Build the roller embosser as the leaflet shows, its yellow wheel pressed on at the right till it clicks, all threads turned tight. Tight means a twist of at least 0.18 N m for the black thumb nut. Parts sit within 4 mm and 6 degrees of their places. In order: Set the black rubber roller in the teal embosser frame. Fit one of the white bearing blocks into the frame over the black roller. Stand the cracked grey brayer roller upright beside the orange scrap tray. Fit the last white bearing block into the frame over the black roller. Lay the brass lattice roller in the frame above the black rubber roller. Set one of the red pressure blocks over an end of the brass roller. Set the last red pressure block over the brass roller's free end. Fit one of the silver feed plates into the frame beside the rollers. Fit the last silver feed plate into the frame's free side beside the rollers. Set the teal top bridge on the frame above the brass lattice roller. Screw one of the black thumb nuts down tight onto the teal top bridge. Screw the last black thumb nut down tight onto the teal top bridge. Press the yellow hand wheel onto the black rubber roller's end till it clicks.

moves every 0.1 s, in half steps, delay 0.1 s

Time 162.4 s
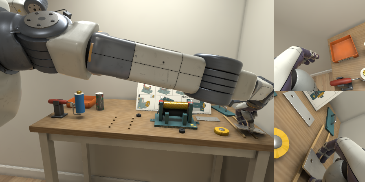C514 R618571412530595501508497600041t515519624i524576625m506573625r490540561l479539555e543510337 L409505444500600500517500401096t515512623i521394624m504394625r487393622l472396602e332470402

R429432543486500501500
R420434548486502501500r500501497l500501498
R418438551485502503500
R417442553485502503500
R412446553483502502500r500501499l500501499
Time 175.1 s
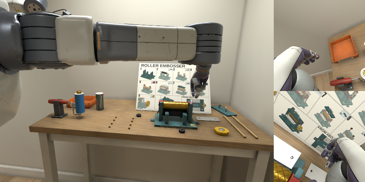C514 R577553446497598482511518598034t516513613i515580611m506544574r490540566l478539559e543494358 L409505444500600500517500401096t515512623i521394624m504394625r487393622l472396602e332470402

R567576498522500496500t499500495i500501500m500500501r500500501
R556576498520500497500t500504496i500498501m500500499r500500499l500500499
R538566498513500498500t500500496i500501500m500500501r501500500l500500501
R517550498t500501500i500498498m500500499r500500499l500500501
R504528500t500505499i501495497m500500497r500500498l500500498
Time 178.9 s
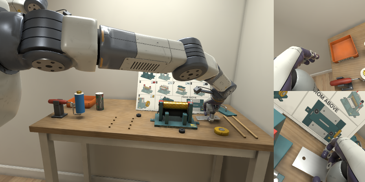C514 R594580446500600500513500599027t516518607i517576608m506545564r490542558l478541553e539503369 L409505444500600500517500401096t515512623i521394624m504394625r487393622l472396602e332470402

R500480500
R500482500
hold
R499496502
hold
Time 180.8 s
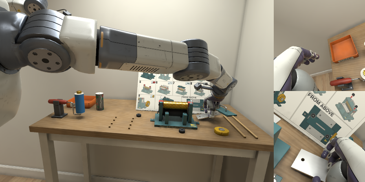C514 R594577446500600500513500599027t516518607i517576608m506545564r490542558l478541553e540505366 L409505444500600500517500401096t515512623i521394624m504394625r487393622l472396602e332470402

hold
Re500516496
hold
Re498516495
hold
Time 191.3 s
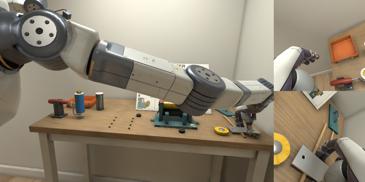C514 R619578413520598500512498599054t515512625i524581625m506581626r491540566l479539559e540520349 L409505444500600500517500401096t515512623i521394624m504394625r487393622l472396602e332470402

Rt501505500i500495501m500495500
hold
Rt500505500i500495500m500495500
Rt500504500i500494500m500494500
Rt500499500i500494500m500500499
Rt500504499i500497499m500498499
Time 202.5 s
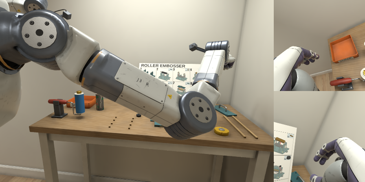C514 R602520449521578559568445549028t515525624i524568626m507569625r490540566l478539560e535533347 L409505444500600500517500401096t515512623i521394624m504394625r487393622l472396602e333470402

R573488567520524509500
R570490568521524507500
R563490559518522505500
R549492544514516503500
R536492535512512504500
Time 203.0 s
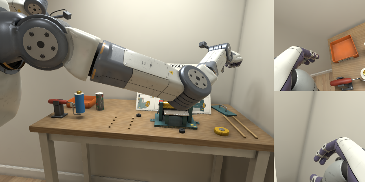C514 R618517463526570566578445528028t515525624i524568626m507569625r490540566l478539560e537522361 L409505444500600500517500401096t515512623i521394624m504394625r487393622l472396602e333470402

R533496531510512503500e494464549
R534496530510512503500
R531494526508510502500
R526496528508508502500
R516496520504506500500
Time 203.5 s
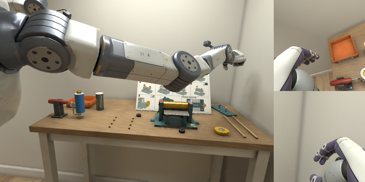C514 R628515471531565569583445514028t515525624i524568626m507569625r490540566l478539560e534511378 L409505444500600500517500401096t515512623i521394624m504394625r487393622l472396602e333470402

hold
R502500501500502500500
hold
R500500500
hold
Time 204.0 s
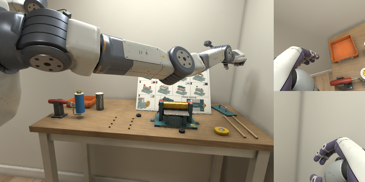C514 R629515472532565569583446513028t515525624i524568626m507569625r490540566l478539560e532509381 L409505444500600500517500401096t515512623i521394624m504394625r487393622l472396602e332470402

hold
hold
Re507492492
hold
R500500500e509486487
Re510484485
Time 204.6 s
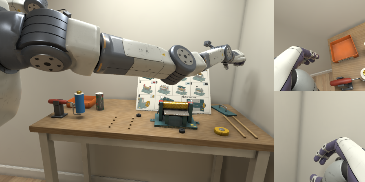C514 R628515473532565569583445513028t515525624i524568626m507569625r490540566l478539560e534507380 L409505444500600500517500401096t515512623i521394624m504394625r487393622l472396602e332470402

hold
Re507484490
hold
Re507484492
hold
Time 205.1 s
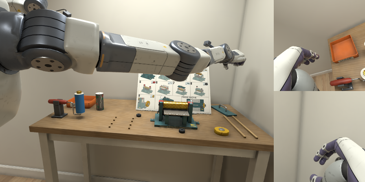C514 R628515473532564569583445512028t515525624i524568626m507569625r490540566l478539560e535504377 L409505444500600500517500401096t515512623i521394624m504394625r487393622l472396602e332470402

Re506484494
hold
Re503484495
hold
Re502488496
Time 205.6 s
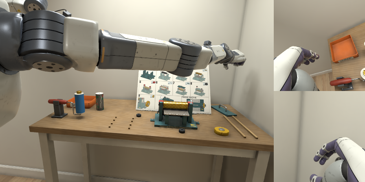C514 R628515473532565569583445513028t515525624i524568626m507569625r490540566l478539560e536500376 L409505444500600500517500401096t515512623i521394624m504394625r487393622l472396602e332470402

hold
Re502486496
hold
Re503486499
hold
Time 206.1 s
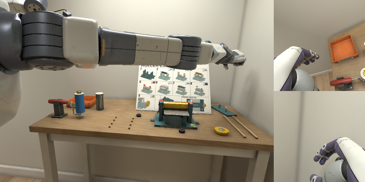C514 R628515473532564569583445512028t515525624i524568626m507569625r490540566l478539560e537497376 L409505444500600500517500401096t515512623i521394624m504394625r487393622l472396602e332470402

hold
hold
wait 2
R500502500
R500508500e500504500 Le501502498
R500512500e500510500 L500498500
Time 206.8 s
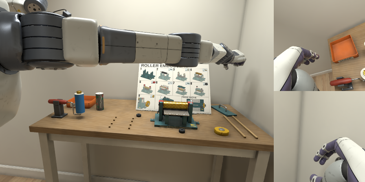C514 R628515473532565569583445513028t515525624i524568626m507569625r490540566l478539560e537497376 L409505444500600500517500401096t515512623i521394624m504394625r487393622l472396602e333470401

R500516500e500516500 Le504508497
R500520500e500520500 Le504510497
R500524500e500524500 Le504514497
R500528500e500528500 Le505514496
R500532500e500532500 Le505514496
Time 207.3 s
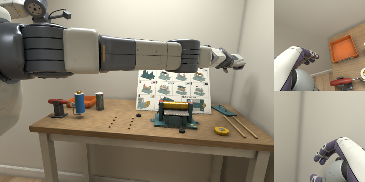C514 R628521473532565569583445513028t515525624i524568626m507569625r490540566l478539560e537503376 L409505444500600500517500401096t515512623i521394624m504394625r487393622l472396602e333473401

R500534500e500534500 Le506516494
R500536500e500536500 Le507518495
R500540500e500540500 Le508520493
R500544500e500544500 Le508520493
R500544500e500544500 Le508522493
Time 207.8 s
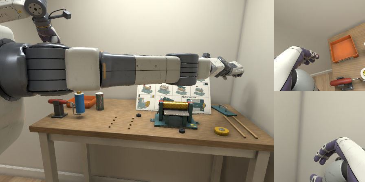C514 R628531473532564569583445513028t515525624i524568626m507569625r490540566l478539560e537513376 L409505444500600500517500401096t515512623i521394624m504394625r487393622l472396602e335478399

R500544500e500542500 Le509520491
R500546500e500544500 Le509522491
R500546500e500546500 Le509522491
R500546500e500544500 Le511520492
R500546500e500542500 Le512520491
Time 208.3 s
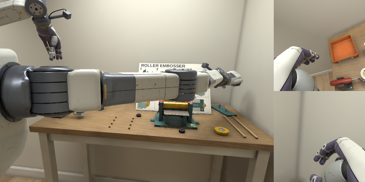C514 R628543473532565569583445513028t515525624i524568626m507569625r490540566l478539560e537524376 L409505444500600500517500401096t515512623i521394624m504394625r487393622l472396602e337484397

R500546500e500544500 Le512522491
R500544500e500544500 Le512522491
R500544500e500542500 Le513520489
R500540500e501542498 Le513522489
R500538500e501542498 L500500500e515522490
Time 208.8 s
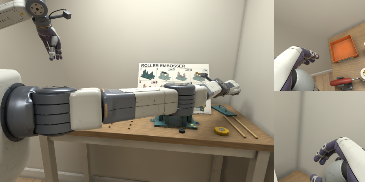C514 R628555473532564569583445513028t515525624i524568626m507569625r490540566l478539560e537536376 L409505444500600500517500401096t515512623i521394624m504394625r487393622l472396602e341490394

R500536500e501540498 Le515522490
R500534500e501538498 Le516520488
R500530500e501534498 Le513518489
R500526500e501528498 L500500500e511514492
R500520500e500522500 Le508512493
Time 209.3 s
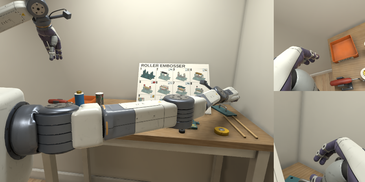C514 R628563473532565569583445513028t515525624i524568626m507569625r490540566l478539560e537545376 L409505444500600500517500401096t515512623i521394624m504394625r487393622l472396602e344494391

R500518500e500516500 L500502500
R500514500e500512500
R500510500e500508500
Re500506500
hold
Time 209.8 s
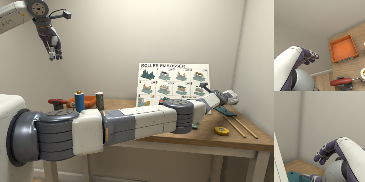C514 R628566473532565569583445513028t515525624i524568626m507569625r490540566l478539560e537548376 L409505444500600500517500401096t515512623i521394624m504394625r487393622l472396602e346496390

hold
hold
R501516498
R502530496502500501500
R502532496
R501526498
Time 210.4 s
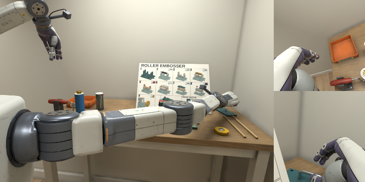C514 R629570472532564570583446512028t515525624i524568626m507569625r490540566l478539560e537550376 L409505444500600500517500401096t515512623i521394624m504394625r487393622l472396602e346496390

R498514499
R498506499
hold
hold
hold
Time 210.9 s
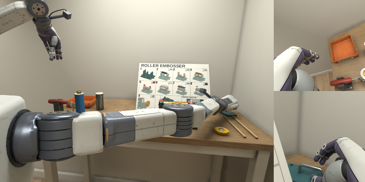C514 R629573472532564570583446512028t515525624i524568626m507569625r490540566l478539560e537551376 L409505444500600500517500401096t515512623i521394624m504394625r487393622l472396602e346496390

Rt500504501i500494500m500496501
hold
Rt500505500i500493499m500495500
Rt500506500i500493500m500494500
Rt500506500m500494500
Rt500505500i500495500m500494500
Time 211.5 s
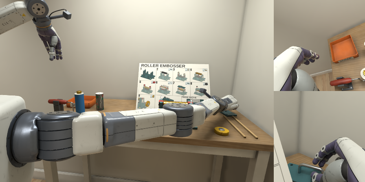C514 R629573472532564570583446512011t515533625i524558626m507561626r490540566l478539560e537551376 L409505444500600500517500401096t515512623i521394624m504394625r487393622l472396602e346496390

Rt500506500i500493500m500494500
Rt500506500m500494500
Rt500502500i499498499m500494500
Rt500509497i498493497m499496498r500500499l501500499
Rt502524489i496486494m499490493r500500497l501500497
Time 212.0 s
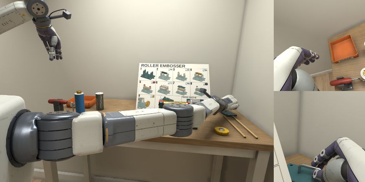C514 R629573472532564570583446512003t515537625i524554626m506554626r490540566l479539560e537551376 L409505444500600500517500401096t515512623i521394624m504394625r487393622l472396602e346496390

Rt504535482i495480491m498485490
Rt504533483m499486491r500500497l501500497
Rt504529486i496482493m497487493r500500497l501500497
R501496498t503528487i497483493m497489493r500500497
R502490496t505527488i499481492r500500497l500500498
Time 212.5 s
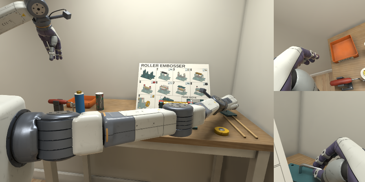C514 R629572472532564570583446512001t514539624i517555627m506554625r490540561l480539555e537551376 L409505444500600500517500401096t515512623i521394624m504394625r487393622l472396602e346496390

R501482494t504527488r500500497l500500498
R498476495
R500480496t503527487i495492496m498487492r500501498l500501498 L498500499
Ri495494497
R501498498t504530485i495492496m498484491
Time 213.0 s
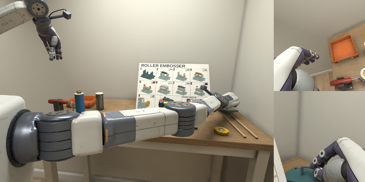C514 R629568471532564570583446512000t515540624i525549625m507554625r491540558l479540552e538549374 L409505444500600500517500401096t515512623i521394624m504394625r487393622l472396602e346496390

Rt505532483i494487494m498483491r499501499l500501499
Rt505534481i494484492m499482490
Ri496481491m500481489r499501499l500501499
Ri499479490m499488493r500501499
R500498500t503522488i497484493m500493496r500501500
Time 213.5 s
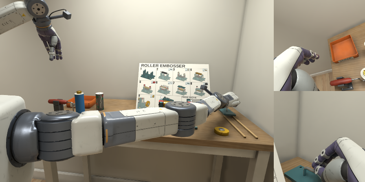C514 R629568471532564570583446512000t516547621i524551626m505548622r490542556l478541551e538549373 L409505444500600500517500401096t515512623i521394624m504394625r487393622l472396602e346496390

R499494497t500497500i500505500m501513502r500500502l500499501
R500488496499502502500t499468504i502529502m502535504r500499507l501498506
R500488491498506508500t499462504i502537500m501539503r500499505l501498508
R499490490498508512500t499463502i500528499m500527501
R499496486498512517500i498514498m499512499r500500502
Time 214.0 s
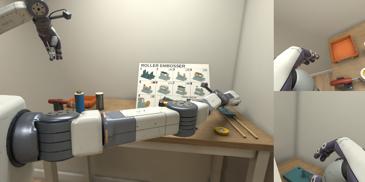C514 R629566469531566568586450510059t515512626i526585627m507586626r490541562l479539558e539548372 L409505444500600500517500401096t515512623i521394624m504394625r487393622l472396602e346496390

R497498485498514521500
R498500483498514521500r500500502
R500500484496514520500r500500502
R500500484496514520500
R499500486497514519500
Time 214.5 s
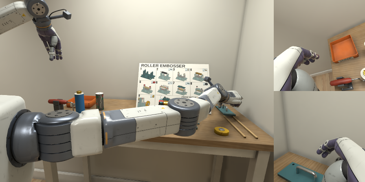C514 R628566465526574563594467499073t515503625i524590626m506590625r490541565l479539559e539546371 L409505444500600500517500401096t515512623i521394624m504394625r487393622l472396602e346496390

R499502486498514520500
R500504484500514521500
R500508484500514521500
R500510484501514519500
R499510486502512517500
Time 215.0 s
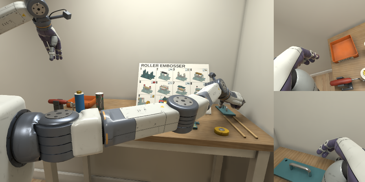C514 R628567461521577560598483488073t515503625i524590626m506590625r490541565l479539559e538545373 L409505444500600500517500401096t515512623i521394624m504394625r487393622l472396602e346496390

R501510485502512517500
R501510485502512517500
R499508488500510513500
hold
hold
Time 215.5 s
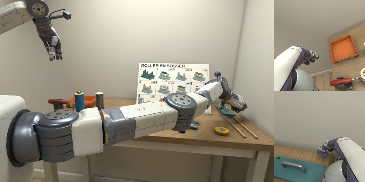C514 R628570457516579559598496478073t515503625i524590626m506590625r490541565l479539559e537544375 L409505444500600500517500401096t515512623i521394624m504394625r487393622l472396602e346496390

hold
R498512499501500498500
R496524500501502494500
R498528499
R498524499
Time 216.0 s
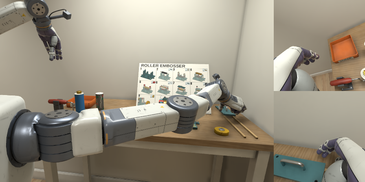C514 R627574457519578559597494477073t515503625i524590626m506590625r490541565l479539559e538546373 L409505444500600500517500401096t515512623i521394624m504394625r487393622l472396602e346496390

R498520499
R499518502
R500512500
R500504500
hold
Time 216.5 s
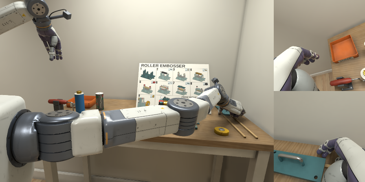C514 R627577457519578559597494477073t515503625i524590626m506590625r490541565l479539559e538547372 L409505444500600500517500401096t515512623i521394624m504394625r487393622l472396602e346496390

hold
hold
Rt500504500i500496500m500495500
hold
Rm500495500
Rt500503500i500496500m500495500
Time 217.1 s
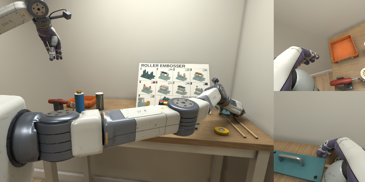C514 R627577457519579559597494477065t515506625i524586626m506585625r490541565l479539559e538547372 L409505444500600500517500401096t515512623i521394624m504394625r487393622l472396602e346496390

Rt500503500i500496500m500495500
Rt500503500i500496500m500495500
Rt500504500i500496500m500501500
Rt500504500i500495500m500502500
Rt500499500i500495500
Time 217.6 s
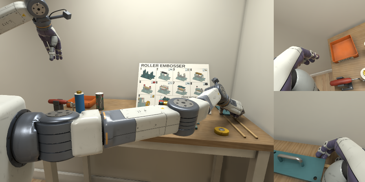C514 R627577457519579559597494478056t515510625i524580626m506583625r490541565l479539559e538547372 L409505444500600500517500401096t515512623i521394624m504394625r487393622l472396602e346496390

Ri500495500
Rt500505500i500498500m500497500
Rt500509499i499497499m500496499r500500499l500500499
R498498499r500500498l500500498
R498492495t501509499i499495499m500495499r500500497
R497488485t501509499i500495499m500493499r500500497l500500498
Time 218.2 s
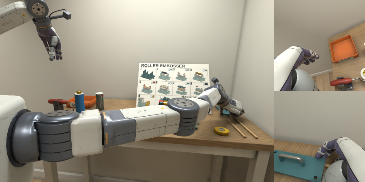C514 R627577457519579559597494478052t515513624i523576625m506582625r490541564l479539558e538547372 L409505444500600500517500401096t515512623i521394624m504394625r487393622l472396602e346496390

R494490474503500499500t501510499i500495500m500491499l500501498
R491496466503498499500t501512499m500491499r500501498l500501498
R491498461t501514499i499495500m500491499r500501498l500501498
R490498463502498501500t501516498i499495499m500490498
R490500463502498501500
